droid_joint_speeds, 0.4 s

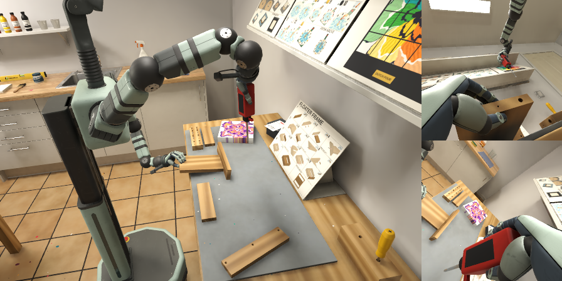R joints 148 35 26 53 56 -84 -127, 515 -350 473, 5 6 -100, 35 94 7, 30, tips -10 17 100, 19 55 104, 5 64 105, -14 62 102. L joints 14 24 86 75 -66 -45 -118, 326 -35 52, 47 -87 -13, -23 2 -97, 12, tips 12 -25 104, 15 -49 105, 4 -50 105, -11 -52 102. Torso joints 834. Base. Camera 186 -1081 816, 24 82 -53, 95 -32 -7

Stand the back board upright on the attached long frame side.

[0.00, 0.00, 0.00, 0.00, 0.00, 0.00, 0.00, 0.82, 0.000, 0.000, 0.000, 0.000, 0.000, 0.000, 0.000, 0.000, 0.000, 0.000, 0.000, 0.000, 0.45, 0.48, -0.27, 1.18, 0.42, 1.07, -0.19, 1.00, 0.000, 0.000, 0.000, 0.000, 0.000, 0.000, 0.000, 0.000, 0.000, 0.000, 0.000, 0.000, 0.000, 0.000, 0.000, 0.000]
